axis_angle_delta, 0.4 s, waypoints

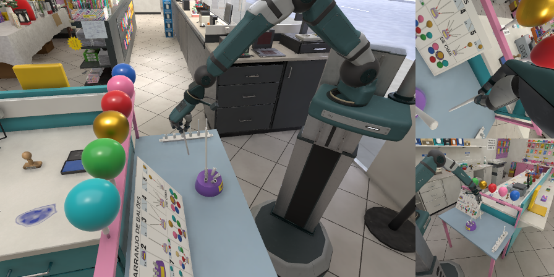R 422 -492 166, -26 -12 -96, 84 -51 -16, 0, tips 15 34 125, 16 53 126, 6 44 69. Base. Camera 978 -18 673, -67 -43 -60, -55 83 3

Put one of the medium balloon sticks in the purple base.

position: 6.6 13.6 -1.4; rotation: 0.05 0.32 0.95 26.5; thumb: 0.2 0.7 -0.2; index: 0.0 0.0 -0.1; middle: 0.0 0.0 0.1
base: 0.0 0.0 0.0
